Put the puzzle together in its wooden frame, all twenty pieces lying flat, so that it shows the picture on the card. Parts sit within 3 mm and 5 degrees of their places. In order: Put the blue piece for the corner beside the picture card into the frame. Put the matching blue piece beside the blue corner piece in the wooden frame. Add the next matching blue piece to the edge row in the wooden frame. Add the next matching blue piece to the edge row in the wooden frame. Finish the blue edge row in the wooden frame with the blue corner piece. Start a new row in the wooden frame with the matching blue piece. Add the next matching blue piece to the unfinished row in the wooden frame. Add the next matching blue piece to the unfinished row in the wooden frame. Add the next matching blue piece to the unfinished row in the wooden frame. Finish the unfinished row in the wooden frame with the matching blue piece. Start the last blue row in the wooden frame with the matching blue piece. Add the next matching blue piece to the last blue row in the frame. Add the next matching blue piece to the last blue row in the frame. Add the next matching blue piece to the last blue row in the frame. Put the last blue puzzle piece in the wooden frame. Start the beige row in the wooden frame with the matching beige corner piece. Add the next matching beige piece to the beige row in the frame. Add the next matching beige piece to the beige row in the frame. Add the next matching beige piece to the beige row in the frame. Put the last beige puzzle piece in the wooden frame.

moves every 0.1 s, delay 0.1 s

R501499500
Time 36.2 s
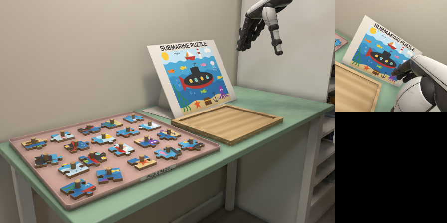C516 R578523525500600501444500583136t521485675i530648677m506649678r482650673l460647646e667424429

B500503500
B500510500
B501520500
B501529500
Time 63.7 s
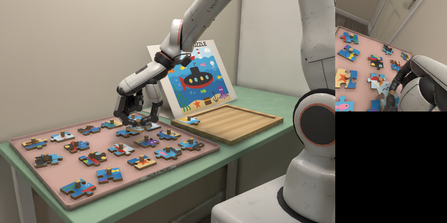C516 R481573468499600501400499495000t524551653i526580656m509564589r486560580l469559572e564453401

R530499531502530500500
R530499531502531500500
R531499532502531499500
R530499531502530499500
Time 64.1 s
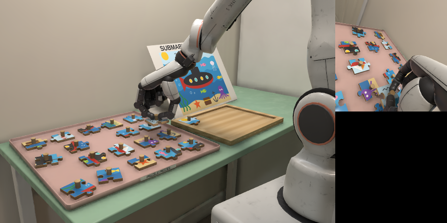C516 R493573480499600501407498536000t524551653i526580656m509564589r486560580l469559572e568452397

R527499529502528500500
R524499526502525499500
R520499522502521499500
R518499519502518499500
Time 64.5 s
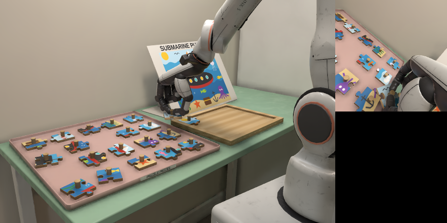C516 R506573494499600502433498574000t524551653i526580656m509564589r486560580l469559572e570451394

R516500517501516499500
R514500515501514499500
R514500514501513499500
R514500514501513499500
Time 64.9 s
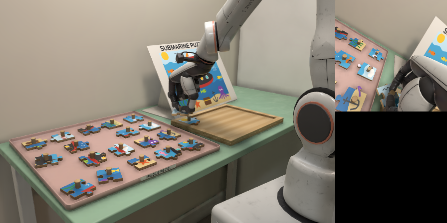C516 R512573500498600502450497587000t524551653i526580656m509564589r486560580l469559572e570451395

R513500515501513499500
R513499515501514499500
R515499516501515499500
R517499518501517499500
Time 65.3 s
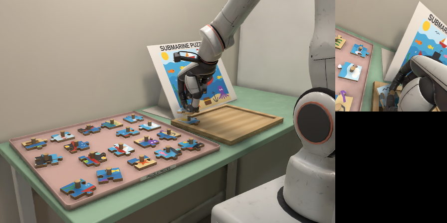C516 R517573506498600503470497595000t524551653i526580656m509564589r486560580l469559572e569452397

R520502522501520499500
R522505524501522499500
R520510522501520499500
R516513518502516499500
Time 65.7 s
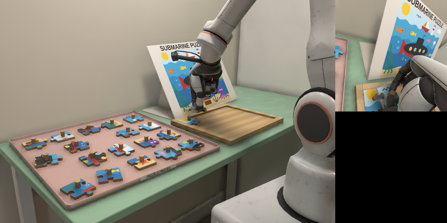C516 R527575516498600503503497600000t524551653i526580656m509564589r486560580l469559572e566453404

R509513510502509498500
R503510503501503498500
R500505500
hold
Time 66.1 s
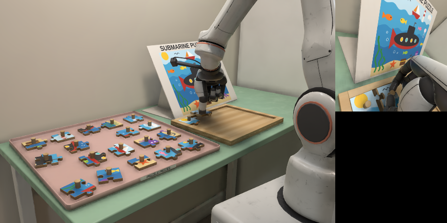C516 R530580519499600504514496599000t524551653i526580656m509564589r486560580l469559572e564455408

hold
R500499500
hold
hold
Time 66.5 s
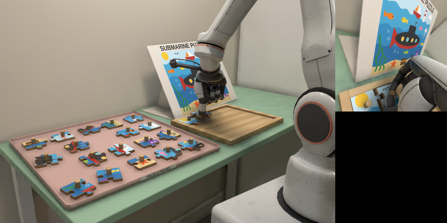C516 R530581520500600504514496599000t524551653i526580656m509564589r486560580l469559572e564455408

hold
R500499500t502504499r499501499
hold
hold
hold
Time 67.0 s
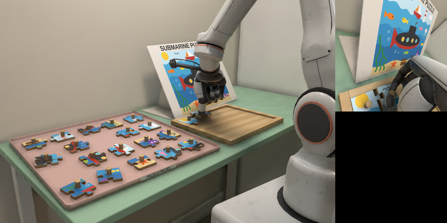C516 R530581520500600504514496599000t525551654i526580656m509564589r485561579l469559572e564455409

R500500499500499500500
R498502500500497500500
R498504500501495500500
R499504500
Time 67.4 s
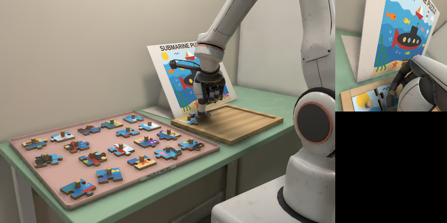C516 R529582520500600505509495599000t525551654i526580656m509564589r485561579l469559572e564455409

R500503499
R500503500
R501504500
R501504500
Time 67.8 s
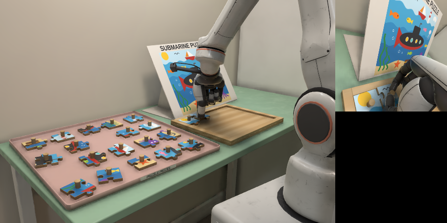C516 R529583520500600505509495600000t525551654i526580656m509564589r485561579l469559572e564455410

R501505499
R500502499
hold
hold
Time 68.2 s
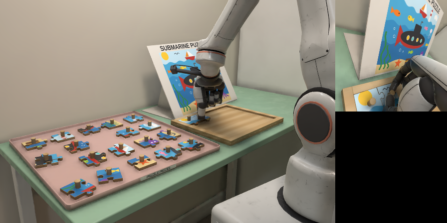C516 R529585520500600505509495600000t525551654i526580656m509564589r485561579l469559572e563456411

Rt500503499i501496498
R500499500t500501500i500499500
R500498500t500499500i500501500
Rt500499500i500501500
R500497500t500498500i500502500
R500496499t500498500i499502500
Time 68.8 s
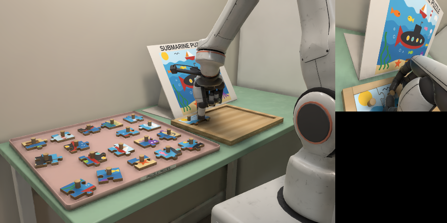C516 R529585520500600505509495600002t525549654i526581656m509564589r485561579l469559572e563456411

R500492499t500496500i499504500
R499488498500501500500
R494482492499505501500t500499500i500503500m500498506r500498505l501498505
R486479483499511501500i500503500m500499508
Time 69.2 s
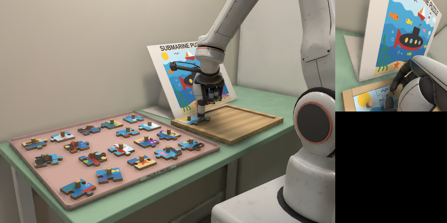C516 R528581519500600505510495599008t525545654i525585656m509564590r485561580l469559572e564455407

R475482472499519500500t500499500i500503500m499500508r501496506l501497508
R465488462499526500500m499500508r500499507l500499505
R458495456498530501500m500499507r500499506l500500504
R456499454497532501500m500500503r500501505l501500502
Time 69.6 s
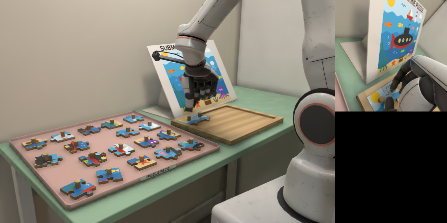C516 R516574507499600505541496591010t525545654i525589657m509562601r486557589l469556581e559454402

R456501453497532500500m500500503r500500503l501500502
R456501453497532500500r500500502l501500502
R457501453496532501500l500499502
R456501452496532501500r500500501
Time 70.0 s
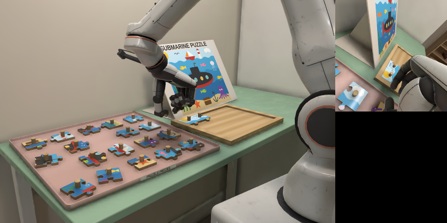C516 R497574487500600505579498561010t525544654i525589657m509562605r486557593l470556584e544459405

R456501452496532501500
R457501454496532501500
R459502456497531501500
R462505459497529501500
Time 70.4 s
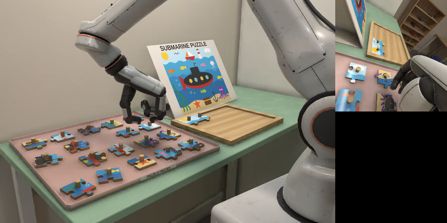C516 R481574469500600503597500522010t525544654i525589657m509562605r486557594l469555585e531466408

R470510467497523501500
R479514477497516501500
R489514487498509501500
R496510495
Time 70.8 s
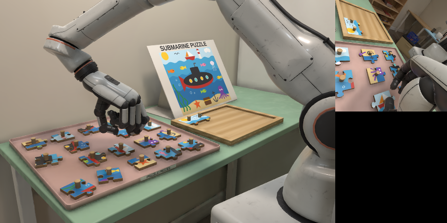C516 R466579454501600501599499485010t525544654i525589657m509562605r486557594l469555585e518477410

R500505499
R501501500499500501500
hold
hold
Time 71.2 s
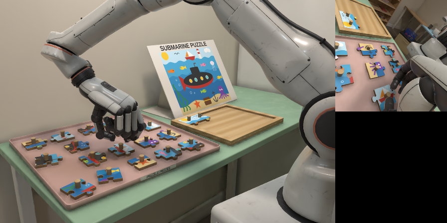C516 R466581453500600500599500484010t525544654i525589657m509562605r486557594l469555585e518478411

R502500499
R503501499
R504502498
R504503499
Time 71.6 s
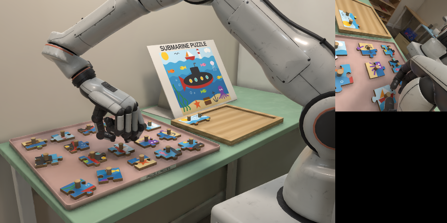C516 R466581453500600500599500484010t525544654i525589657m509562605r486557594l469555585e518478410

R502503499
R501503500
R501504500
R501504500
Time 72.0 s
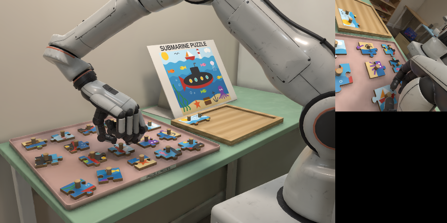C516 R467583453500600500599500484010t525544654i525589657m509562605r486557594l469555585e518478411

R501504500
R501504499
R502504499
R501503500
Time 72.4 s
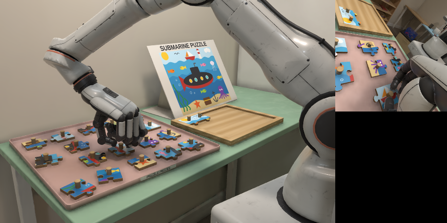C516 R466585453500600500599500484010t525544654i525589657m509562605r486557594l469555585e517478411

R501503500
R501502500
R501502500i499500500
R501499500
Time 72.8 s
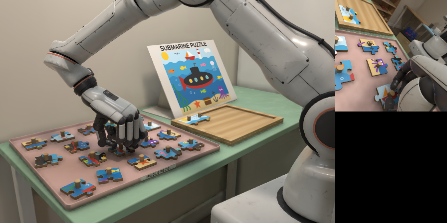C516 R467587453500600500599500484010t525544654i525589656m509562605r486557594l469555585e517479411

Ri499501501
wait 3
Ri500500501
hold
R501498500
R501498500t499505500i500495500
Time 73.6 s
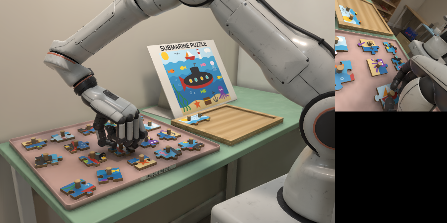C516 R467586453500600500599500484010t525544654i525589657m509562605r486557594l469555585e517479411

hold
Ri501494500
Rt500502501i500495500
Rt501502501i501495500
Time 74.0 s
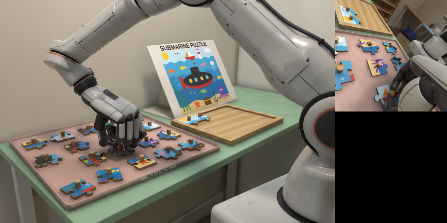C516 R466586453500600500599500484003t524549654i526583657m509562605r486557594l469555585e517479411

Rt501503500i501494499
Rt500500499i500498499
Rt500502498i500497498m500500498r500500498l501501498
Rt501505497i501495497m500499495r500500496l501501496
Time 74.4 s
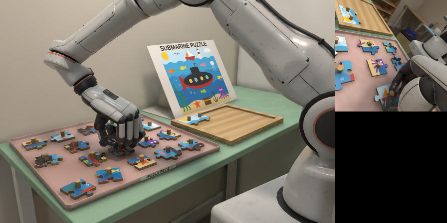C516 R466586453500600500599500484001t524549655i526580657m509562605r486557593l470555584e517479411

Rr500500496
R501497499t501506498i501494498m500500495r500500496l501501496
R501492499m500500495r500500496l501501497
R504484502501499500500m500500496r500501496l501501497
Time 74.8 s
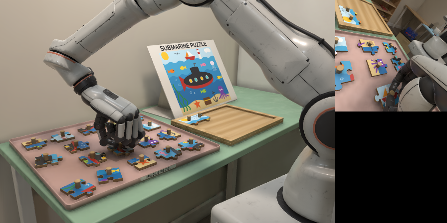C516 R466585453500600500599500484000t525550654i526579657m509562598r486557588l470557579e517478411

R507477506501496500500i501495497m500500496r500501496l500501497
R515474514500491500500m500500496r500501496l500501497
R526477525500485500500m500500496r499501496l500501497
R534484535501480500500m500501497r499501497l500501497
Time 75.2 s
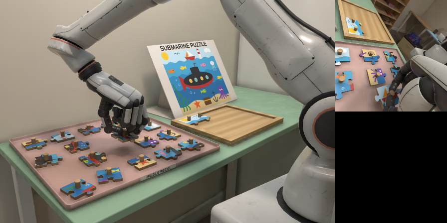C516 R471576458499600500600501495000t525550654i526579657m509561593r486558583l470558575e522474409

R538492539501477500500
R540497541501476499500m500502498r500502498
R541499541502476499500
R541499542503475499500
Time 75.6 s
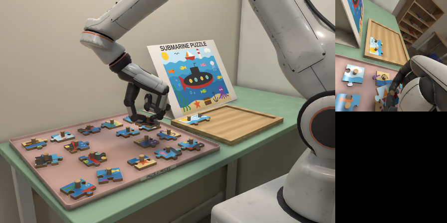C516 R487573475499600500596501529000t525550654i526579656m509563590r486560580l469559573e534465408

R541499542503476500500
R542499543502475499500
R542499542503475499500
R542499542503475500500
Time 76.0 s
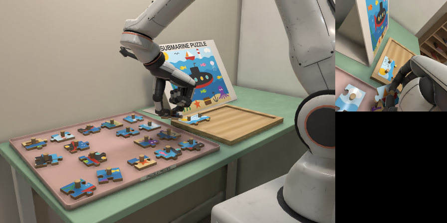C516 R505573493499600500578500563000t525550654i526579656m509564589r486560580l469559573e547458407

R542499542503475500500
R541499542503476499500
R541499542503476499500
R540500541503476500500
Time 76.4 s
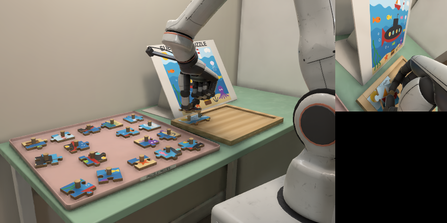C516 R522573511499600501549499587000t525550654i526579656m509564589r486560580l469559573e559455406

R539503539504477500500
R532509532504481500500
R523514523503487500500
R515515515502492500500
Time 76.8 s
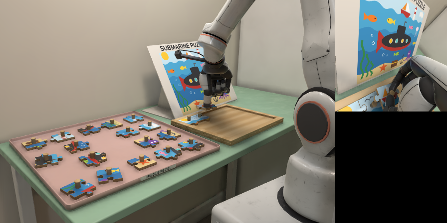C516 R538577528499600503517497598000t525550654i526579656m509564589r486560580l469559573e566456411

R507513507
R502507501
hold
R500499500501500500500
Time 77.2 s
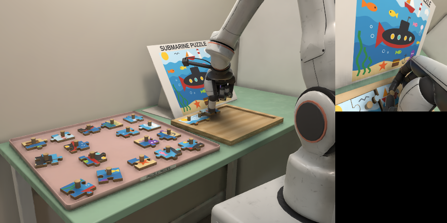C516 R540582529499600504514497599000t525550654i526579656m509564589r486560580l469559573e566457414

hold
hold
R500500499501499500500
R499501500503497499500
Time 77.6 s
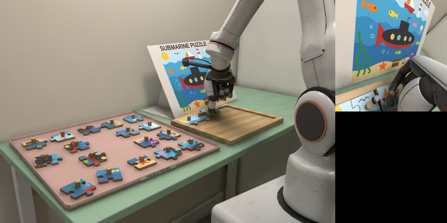C516 R540582530499600504514496599000t525550654i526579656m509564589r486560580l469559573e566457414

R499502500503497498500
R499502499501498499500
R500503499
R501504500
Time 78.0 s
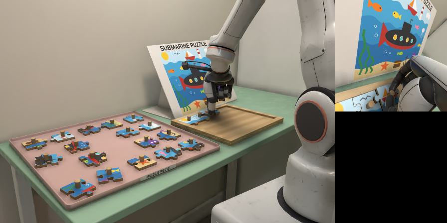C516 R539583530500600507510493599000t525550654i526579656m509564589r486560580l469559573e565457415

R501504499
R500499499
hold
hold
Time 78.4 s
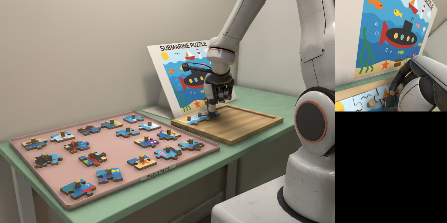C516 R539584530500600507510493599000t525550654i526579656m509564589r486560580l469559573e565457415

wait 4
R501500500
R501502500500500501500
R501503500499500501500
R501503499499500501500
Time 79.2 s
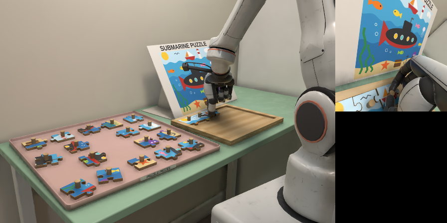C516 R540584530500600506510494599000t525550654i526579656m509564589r486560580l469559573e565457416

R501502499
R501501499500501501500
hold
R500500499500500500500
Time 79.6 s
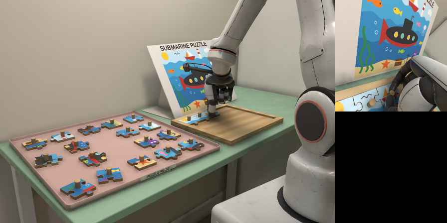C516 R540585530498600506511495599000t525550654i526579656m509564589r486560580l469559573e565457416

hold
Ri501496498r499501499
Rt500502499i500498499r500501500
R500499500t500499500i499500500r500499500
R500498500i500501500r500499500
Rt500498500i500502500
